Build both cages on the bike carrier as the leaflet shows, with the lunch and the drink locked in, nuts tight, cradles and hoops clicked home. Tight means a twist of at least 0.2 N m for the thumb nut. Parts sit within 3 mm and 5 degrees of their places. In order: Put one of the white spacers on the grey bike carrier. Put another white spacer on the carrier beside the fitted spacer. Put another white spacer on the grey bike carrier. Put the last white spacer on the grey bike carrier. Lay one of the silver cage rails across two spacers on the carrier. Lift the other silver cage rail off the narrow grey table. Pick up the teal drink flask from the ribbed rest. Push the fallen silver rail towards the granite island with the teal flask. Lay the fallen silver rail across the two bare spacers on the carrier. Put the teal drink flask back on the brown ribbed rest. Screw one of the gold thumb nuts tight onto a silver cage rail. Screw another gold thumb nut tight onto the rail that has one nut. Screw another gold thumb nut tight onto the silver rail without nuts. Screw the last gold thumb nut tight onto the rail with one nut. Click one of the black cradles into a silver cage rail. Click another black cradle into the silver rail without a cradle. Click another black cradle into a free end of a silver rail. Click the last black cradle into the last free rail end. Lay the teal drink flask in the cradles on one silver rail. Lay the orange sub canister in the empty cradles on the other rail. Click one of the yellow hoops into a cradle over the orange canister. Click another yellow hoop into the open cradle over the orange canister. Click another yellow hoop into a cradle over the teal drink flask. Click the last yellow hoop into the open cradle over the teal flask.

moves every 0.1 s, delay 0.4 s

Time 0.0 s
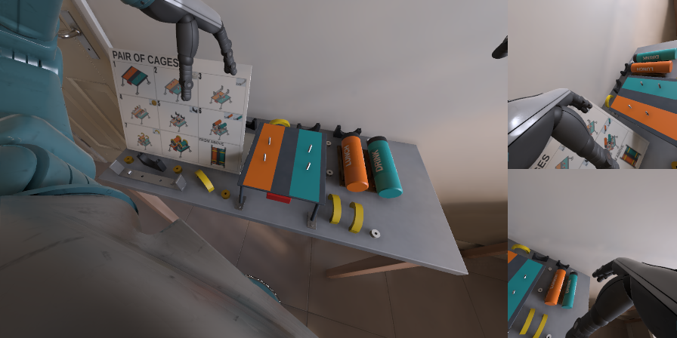C554 R562518293500600500559500581096t515488623i521606624m504606625e597489222 L478539330500600500441500419096t515512623i521394624m504394625e403530324 E536554

hold
R500497499e501502504 L500497499
R499490499e503504509 L499490499e503495501
R498481499e501500511 L499481499e505490502
R499475499501500499500e499496510 L499475499501500500500e507486502
R500472499e497494510 L500472499e508483502
R500474500500500500500e496492508 L500474500500500500500e506482501
R500479501e496492506 L500479501e504484499
R500481501e496494507 L501481501e504485499
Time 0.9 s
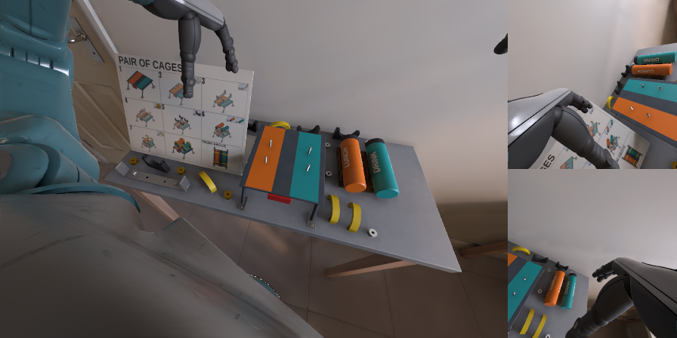C554 R564516295500600501559499581096t515488623i521606624m504606625e600495229 L479538332500600501441501419096t515512623i521394624m504394625e407532327 E536554

R501484501e497497508 L501484501e503486498
R502492502499500500500e498502508 L501491501e500490497
Re499507508 L501498501499500500500
hold
hold
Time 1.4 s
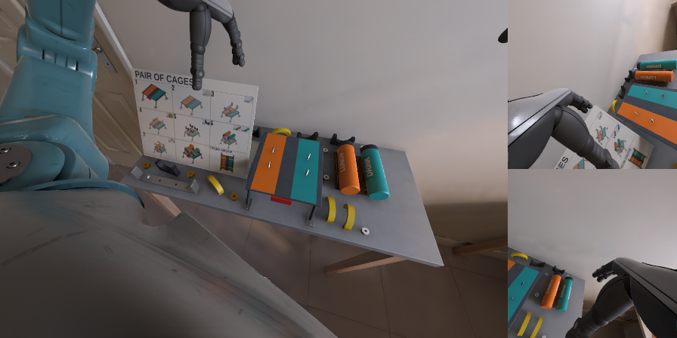C554 R567516300500600501559499581096t515488623i521606624m504606625e601503237 L483538336500600501441501419096t515512623i521394624m504394625e413535332 E536554

hold
hold
E491495
E468483
E438467
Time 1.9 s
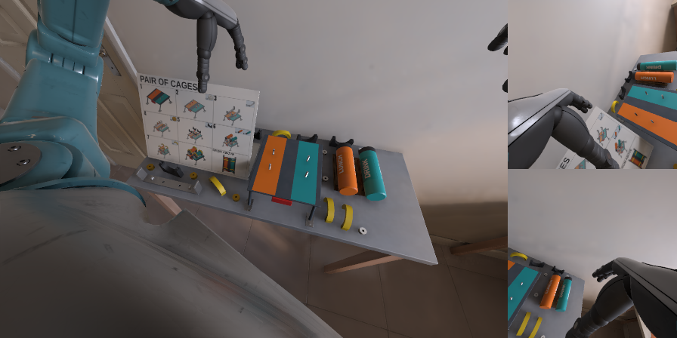C554 R568518301500600500559500581096t515488623i521606624m504606625e601507240 L483540337500600500441500419096t515512623i521394624m504394625e413536332 E536554

E417455
E414453
E433463
hold
hold
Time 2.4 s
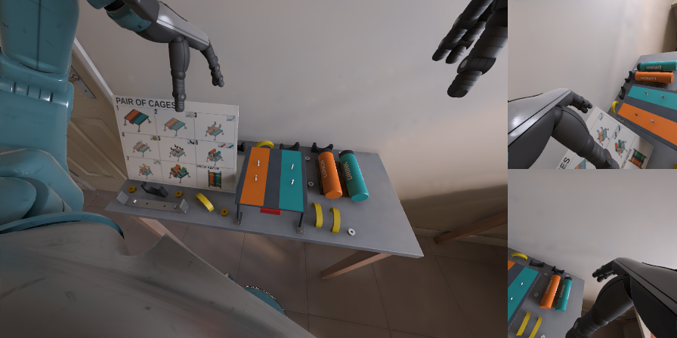C548 R552520312500600500540500592096t515488623i521606624m504606625e597509259 L461542330500600500460500408096t515512623i521394624m504394625e394538310 E524548

hold
hold
hold
hold
hold
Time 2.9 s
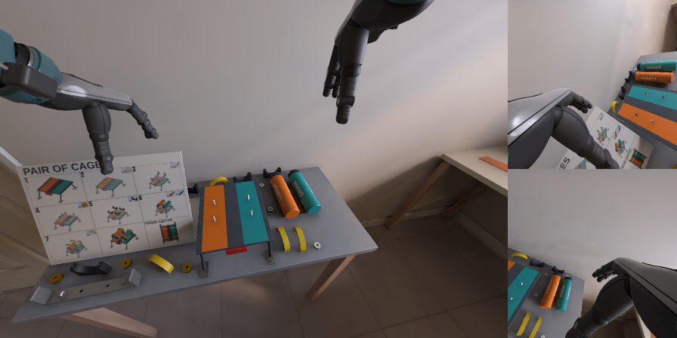C541 R531523320500600500518500598096t515488623i521606624m504606625e587512280 L439545317500600500482500402096t515512623i521394624m504394625e378541282 E511540

Rm500499500
Ri498500500m500485500
Ri496500500m500453485
Ri495500500m501444465
Ri496500500m502456453
Rm502480462
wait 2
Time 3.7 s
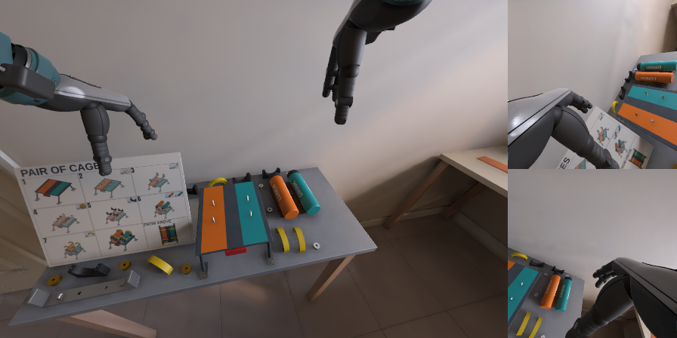C541 R531523320500600500518500598082t515488623i518606624m504564613e587512280 L439545317500600500482500402096t515512623i521394624m504394625e378541281 E511540

hold
R507496494500497500500t500505501i500490501e511495492
R514495487500494500500t500511501i500484501e522491484
R519510480500489500500t500512501i500484501e536499478
R519530477500485501500t500513500i500487500e543508474
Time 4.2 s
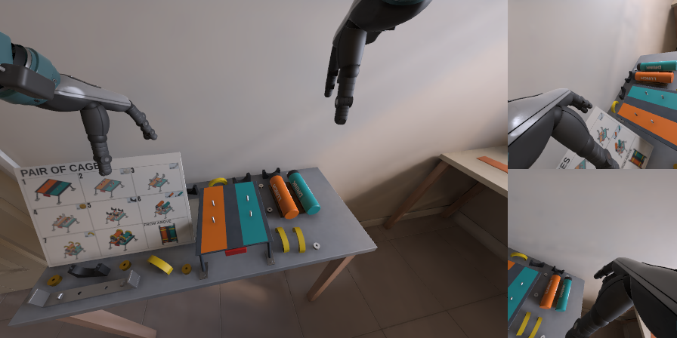C541 R531523321500600500518500598072t515488623i516605624m506544575e587512280 L439545317500600500482500402096t515512623i521394624m504394625e378541281 E511540

R515545482499484501500t500512500i500487500e541521478
R510550488499484500500t500513500i500487500
R507553493500485500500t500513500i500488500
R506553496500486500500t500512500i500495500
R506553499499488500500t500510500i500496500
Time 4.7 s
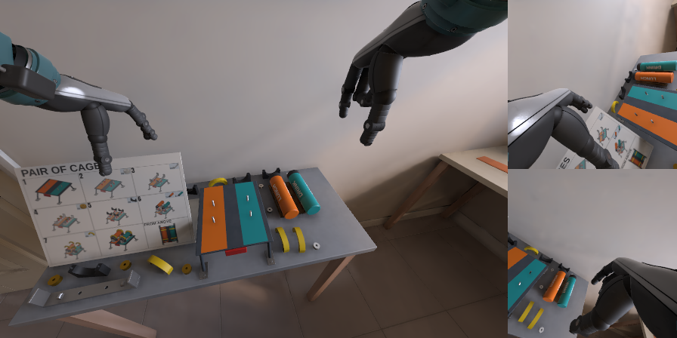C541 R540533312500600500497500600045t515504624i516584625m506544575e605514269 L439545317501600500482500402096t515512623i521394624m504394625e378541281 E511540

R505553501499489500500t500502500i500495500m500500499
R505553503500489501500t501517497i502478495m500500497
R506553503500490501500t500501500i499499500m500500499
R507554503500491500500t501512498i501492498
R506553504500491500500t499495501i498511502m500500502
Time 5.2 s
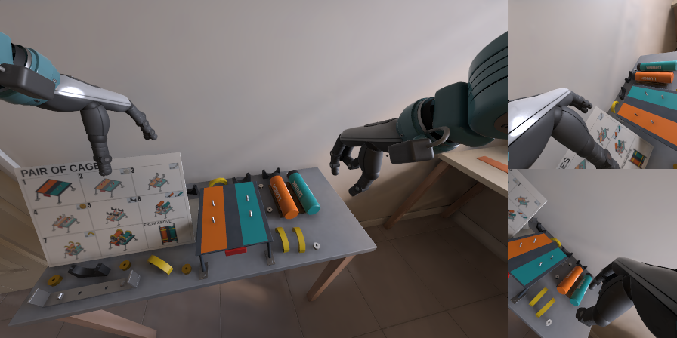C541 R543562310500600500472500596023t515520624i516572625m506544574e617534264 L439545317501600500482500402096t515512623i521394624m504394625e378541281 E511540

R506553505500492500500i499507501
R506553504500493500500
R506553503501493500500
R505553503501493500500
R504553503500494500500e499519493
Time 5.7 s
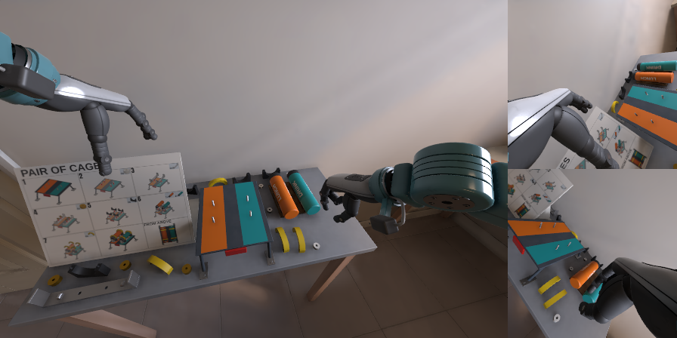C541 R546590312500600500456500590016t515525624i515568625m506544574e622551256 L439545317501600500482500402096t515512623i521394624m504394625e378541281 E511540

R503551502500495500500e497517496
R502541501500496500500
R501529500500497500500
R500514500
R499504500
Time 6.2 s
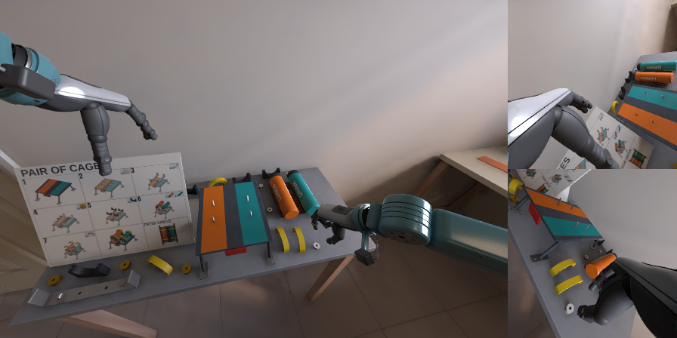C541 R549619313500600500445500584020t515522624i515571625m506544574e621562252 L439545317500600500482500402096t515512623i521394624m504394625e378541281 E511540

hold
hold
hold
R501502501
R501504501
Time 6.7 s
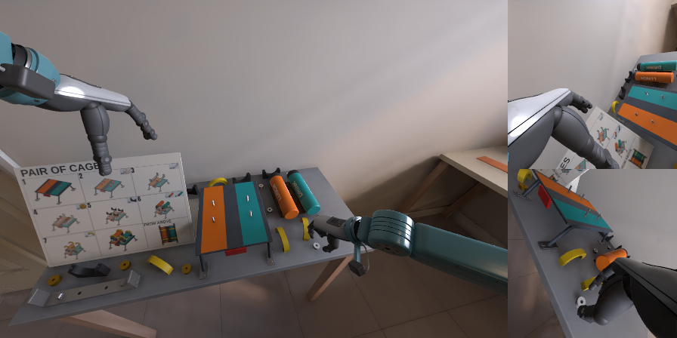C541 R549627313500600500443500582020t515522624i515571625m506544574e621565251 L439545317500600500482500402096t515512623i521394624m504394625e378541281 E511540

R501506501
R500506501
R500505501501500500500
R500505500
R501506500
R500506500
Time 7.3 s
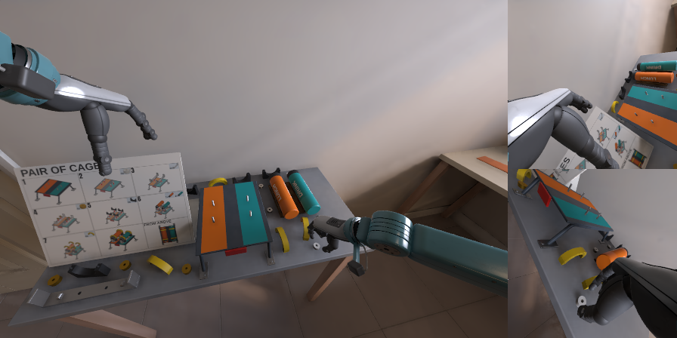C541 R549629314500600500443500582020t515522624i515571625m506544574e620566251 L439545317500600500482500402096t515512623i521394624m504394625e378541281 E511540

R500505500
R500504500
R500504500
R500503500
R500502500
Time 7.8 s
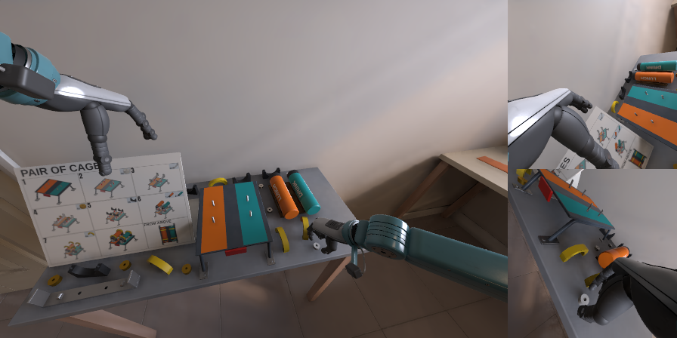C541 R549632314500600501443500582020t515522624i515571625m506544574e620568251 L439545317500600500482500402096t515512623i521394624m504394625e378541281 E511540

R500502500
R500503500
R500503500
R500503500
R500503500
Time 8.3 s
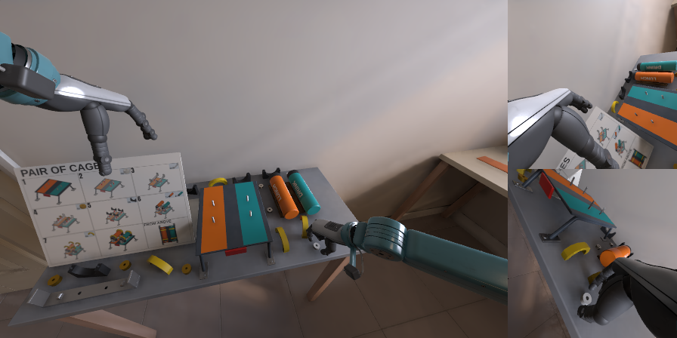C541 R549633314500600501443500582020t515522624i515571625m506544574e619568251 L439545317500600500482500402096t515512623i521394624m504394625e378541281 E511540

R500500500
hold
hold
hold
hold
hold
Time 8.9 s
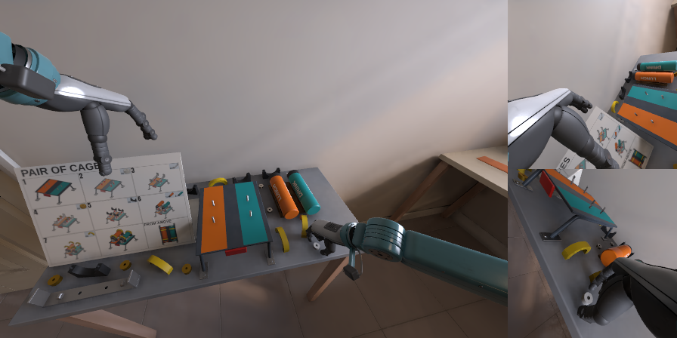C541 R549634314500600500443500582020t515522624i515571625m506544574e619569251 L439545317500600500482500402096t515512623i521394624m504394625e378541281 E511540

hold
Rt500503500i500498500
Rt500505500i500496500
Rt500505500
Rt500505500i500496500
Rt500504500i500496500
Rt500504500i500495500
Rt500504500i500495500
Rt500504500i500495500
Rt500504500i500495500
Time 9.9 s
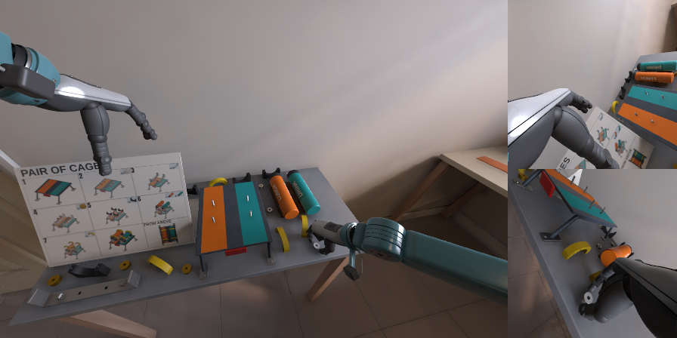C541 R549634314500600501443500582013t515527624i515567625m506544574e619569251 L439545317500600500482500402096t515512623i521394624m504394625e378541281 E511540

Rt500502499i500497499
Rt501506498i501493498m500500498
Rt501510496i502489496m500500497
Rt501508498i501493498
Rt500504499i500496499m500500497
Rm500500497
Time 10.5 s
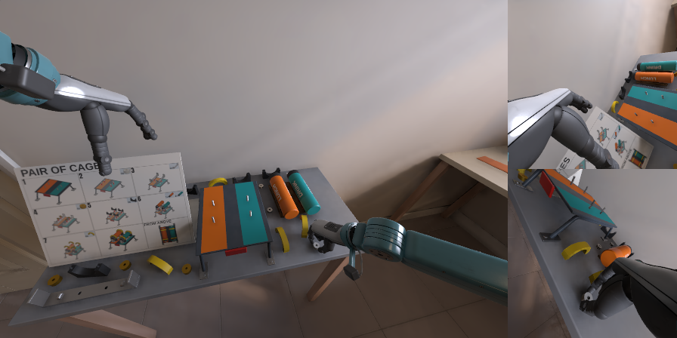C541 R549634314500600501443499582007t515531624i515562626m506544574e619569251 L439545317500600500482500402096t515512623i521394624m504394625e378541281 E511540

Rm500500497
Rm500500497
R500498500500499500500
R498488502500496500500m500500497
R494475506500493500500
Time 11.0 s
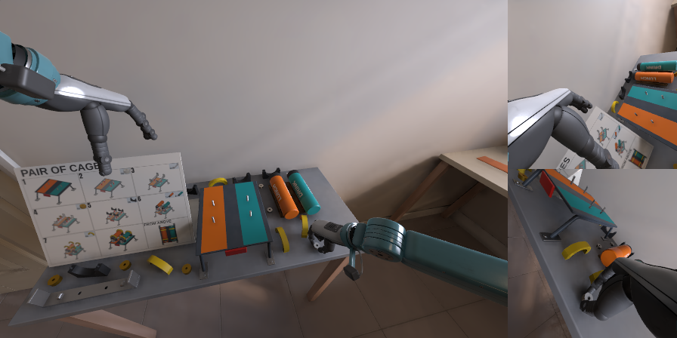C541 R549634314500600501443500582006t515531624i515562625m506544570e619569251 L439545317500600500482500402096t515512623i521394624m504394625e378541281 E511540

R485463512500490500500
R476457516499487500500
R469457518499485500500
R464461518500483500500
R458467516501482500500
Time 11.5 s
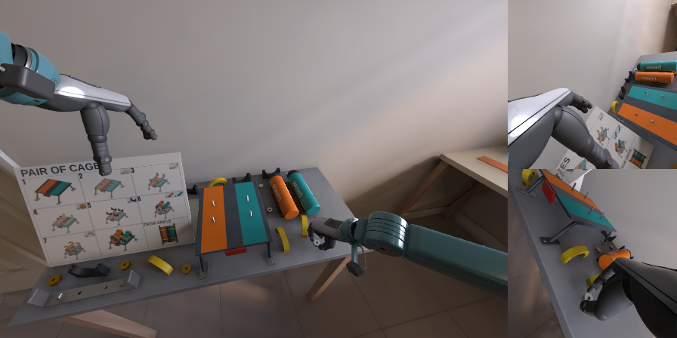C541 R547627316500600501437499578007t515531624i515562625m507544566e619564255 L439545317500600500482500402096t515512623i521394624m504394625e378541281 E511540

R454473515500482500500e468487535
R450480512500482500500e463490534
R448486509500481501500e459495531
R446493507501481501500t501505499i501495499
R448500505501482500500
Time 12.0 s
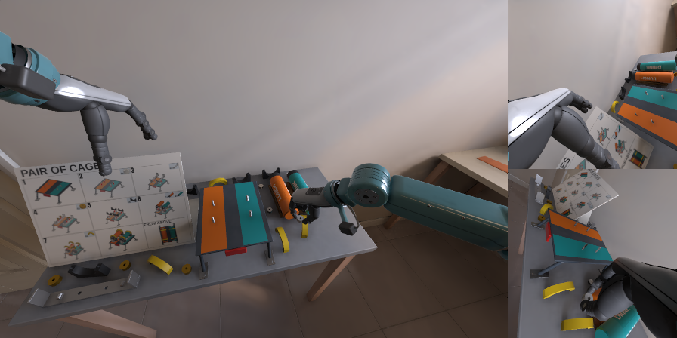C541 R528606324500600500417500556006t515531624i515562625m507544566e606556273 L439545317500600500482500402096t515512623i521394624m504394625e378541281 E511540

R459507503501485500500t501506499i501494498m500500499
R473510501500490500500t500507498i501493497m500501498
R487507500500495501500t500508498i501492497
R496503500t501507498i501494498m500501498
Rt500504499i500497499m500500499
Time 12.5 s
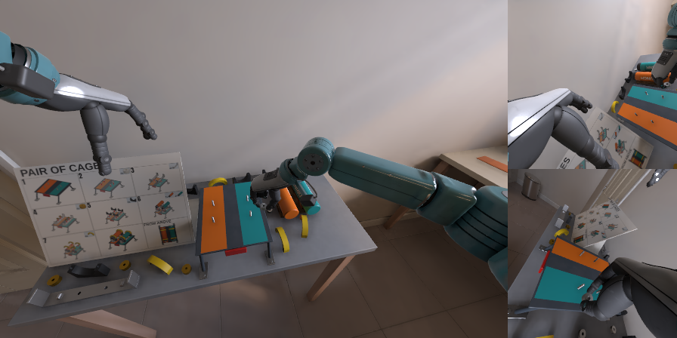C541 R501602328500600500403500525006t515532624i516562626m507544566e583556286 L439545317500600500482500402096t515512623i521394624m504394625e378541281 E511540

Rm500500501
Rm500499502
R500500500t501504499
R500501500500500499500
R500503499
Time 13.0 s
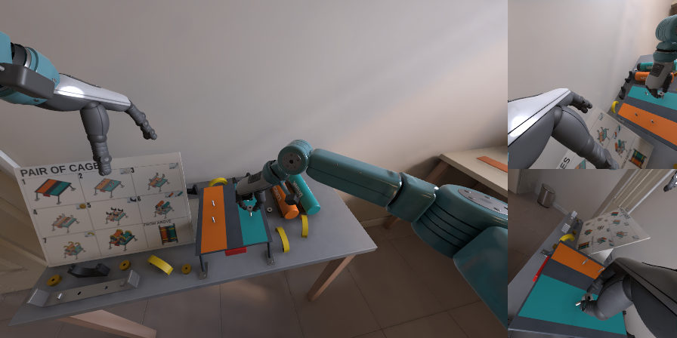C541 R495604328499600500402499518007t515532624i516562625m507545563e579558287 L439545317500600500482500402096t515512623i521394624m504394625e378541281 E511540

R501504499501500499500
R501504500
R500503500500500500500
R500503500
R500504500
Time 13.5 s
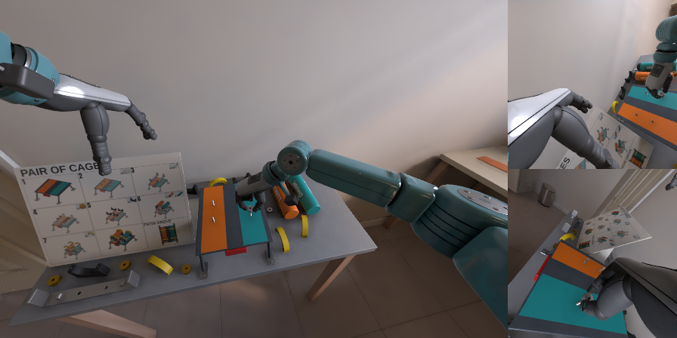C541 R496605328500600501402500518006t515532624i515562625m507544565e579558287 L439545317500600500482500402096t515512623i521394624m504394625e378541281 E511540

R500505500
R500506500
R500506500
R500505500
R500505500
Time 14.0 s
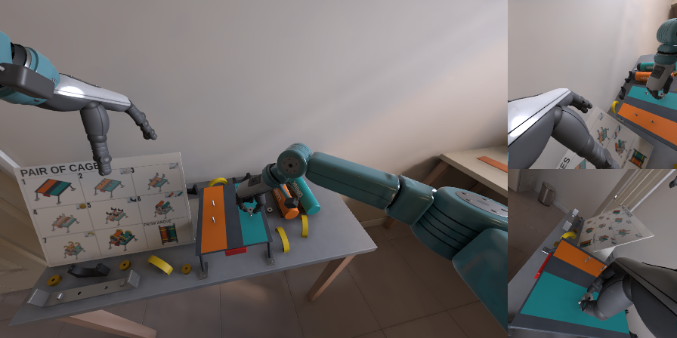C541 R496607328500600501402500518006t515532624i515562625m507544565e579559286 L439545317500600500482500402096t515512623i521394624m504394625e378541281 E511540

R500505500
R500506500
R500506500
R500506500
R500504500
